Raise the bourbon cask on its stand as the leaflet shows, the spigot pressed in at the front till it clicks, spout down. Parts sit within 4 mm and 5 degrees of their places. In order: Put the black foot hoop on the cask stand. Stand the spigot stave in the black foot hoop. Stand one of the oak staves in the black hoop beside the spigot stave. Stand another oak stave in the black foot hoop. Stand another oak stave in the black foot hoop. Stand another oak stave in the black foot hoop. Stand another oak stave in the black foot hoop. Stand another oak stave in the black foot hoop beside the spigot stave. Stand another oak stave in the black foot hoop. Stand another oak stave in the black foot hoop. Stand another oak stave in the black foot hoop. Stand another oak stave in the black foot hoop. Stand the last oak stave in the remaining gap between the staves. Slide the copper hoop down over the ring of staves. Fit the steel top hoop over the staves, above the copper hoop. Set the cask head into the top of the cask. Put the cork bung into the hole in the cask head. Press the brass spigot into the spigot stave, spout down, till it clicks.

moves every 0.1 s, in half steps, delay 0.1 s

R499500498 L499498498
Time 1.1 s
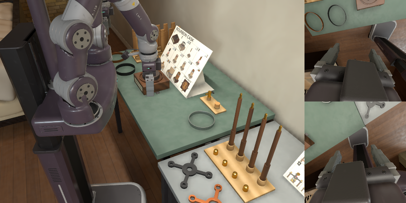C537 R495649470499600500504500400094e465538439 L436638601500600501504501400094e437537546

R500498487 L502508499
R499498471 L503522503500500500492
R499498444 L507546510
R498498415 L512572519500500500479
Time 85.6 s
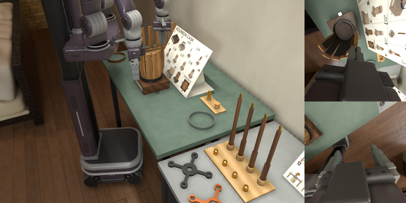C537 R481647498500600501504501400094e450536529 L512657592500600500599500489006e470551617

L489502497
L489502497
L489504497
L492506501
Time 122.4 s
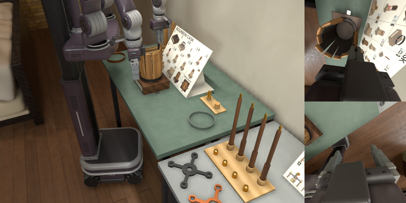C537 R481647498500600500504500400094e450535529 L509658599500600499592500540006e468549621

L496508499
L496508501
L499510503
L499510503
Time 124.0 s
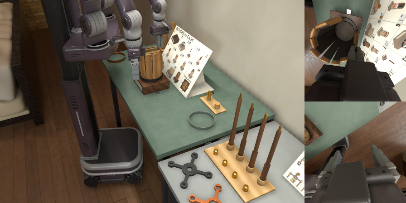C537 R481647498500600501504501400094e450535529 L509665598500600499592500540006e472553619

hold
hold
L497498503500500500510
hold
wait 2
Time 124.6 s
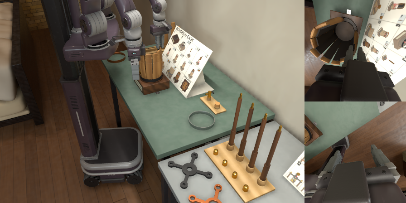C537 R481647498500600500504501400094e450535529 L509665598500600499592500540016e472553619

L498500501499500498508
L493500498
L489498497
hold
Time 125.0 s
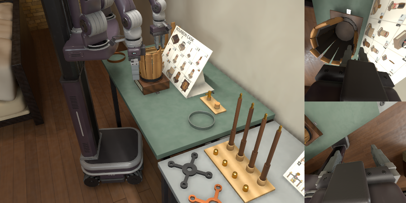C537 R481647498500600500504501400094e450535529 L508666598501600499592500540024e471553619

hold
hold
L499484503
L497470505
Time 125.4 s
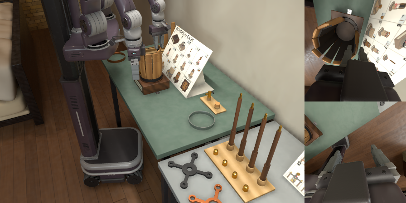C537 R481647498500600501504501400094e450535529 L508665598501600499592500540024e471552618

L500468521500494500500
L501476544501484502500
L508488577500472500500
L510500608500462500500
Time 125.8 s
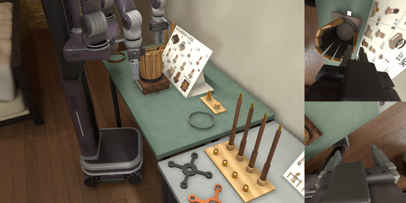C537 R481647498500600501504501400094e450535529 L508660602501600499589500545024e468549622

L514506628500454500500
L514510634503452501500
L512512635503452501500
L512514635503452501500
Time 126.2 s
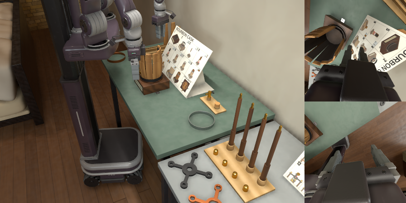C537 R481647498500600501504501400094e450535529 L511661627500600498571501570024e470547635

L514516634504450501500
L514516634504450501500
L514516634504452499500
L514516636504452499500
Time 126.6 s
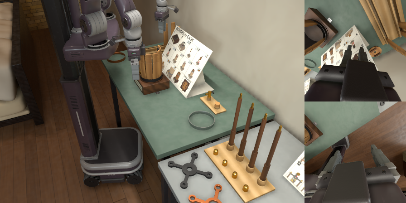C537 R481647498500600501504501400094e450535529 L514664655500600499542501591024e474550650

L514516634504452501500
L514516634503452501500
L514516634502452499500
L514514636504452499500
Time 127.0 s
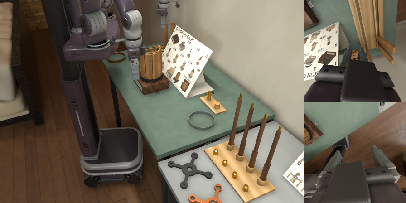C537 R481647498500600501504501400094e450535529 L518668683499600499508501600024e477557666

L512514630504454501500
L511512620504458501500
L508508592504466499500
L506506559504478499500
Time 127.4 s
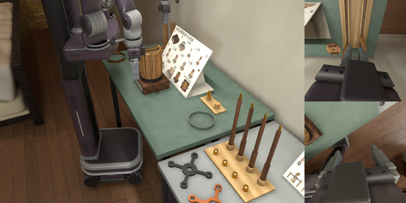C537 R481647498500600500504500400094e450535529 L521671710499600499475501597024e479567681

L503502528502488499500
hold
hold
hold
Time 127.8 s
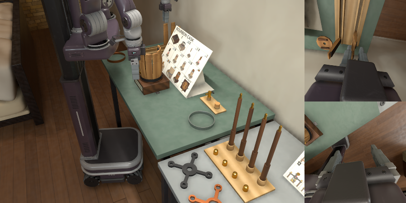C537 R481647498500600500504500400094e450535529 L522672718499600499464501593024e480571685

L497498499
hold
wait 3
L499498496
hold
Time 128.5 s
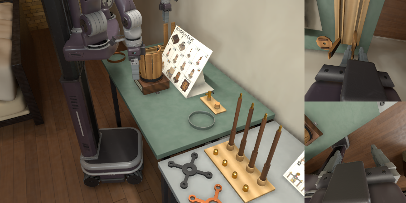C537 R481647498500600500504500400094e450535529 L522672718499600500465500594024e480570685

hold
hold
L497508497
L496520495
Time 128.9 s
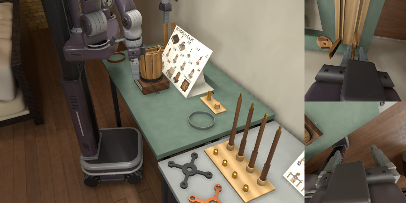C537 R481647498500600500504500400094e450535529 L522672718500600500465500594024e480570685

L498526494
L499522498
L497512499
hold
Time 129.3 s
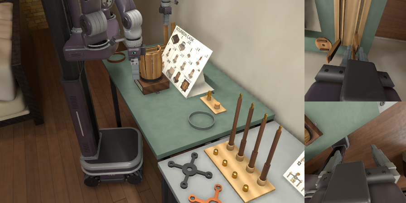C537 R481647498500600500504500400094e450535529 L522677717499600499465500594024e481573685

hold
L497498499502500499476
hold
hold
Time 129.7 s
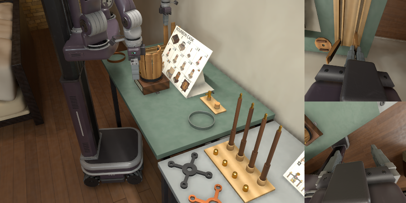C537 R481647498500600500504500400094e450535529 L521677717499600500465500594006e481573685

hold
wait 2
L498482501
L497462499
L496448493499506498500
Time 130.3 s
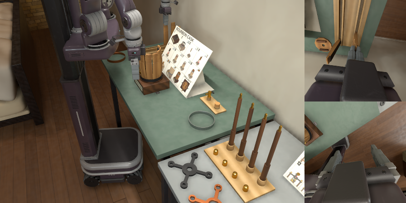C537 R481647498500600500504500400094e450535529 L522676717499600500465500594006e481573685

L493444485499516498500
L486448471498530501500
L480452456498546501500
L471458436500568500500
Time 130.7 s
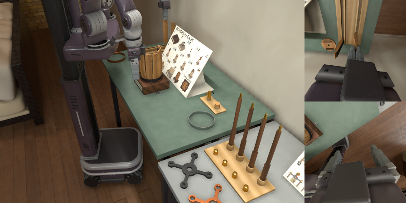C537 R481647498500600500504500400094e450535529 L520665714500600500476500597006e477564681

L464464421500582500500
L462472414498590501500
L461478412497594503500
L461482412499596503500
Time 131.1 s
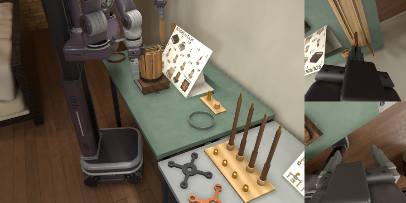C537 R481647498500600500504500400094e450535529 L514658699501600501531499595006e471553671

L462486414498594501500
L461490412496594501500
L463492411496594501500
L466494412498596501500
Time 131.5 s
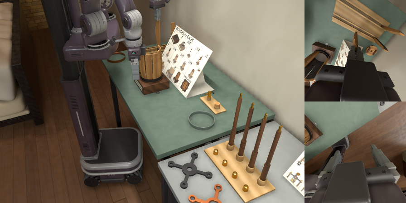C537 R481647498500600500504500400094e450535529 L506655680501600501585499553006e465545660

L468496414498596501500
L470498413499596503500
L474500412498596501500
L483500413496594501500
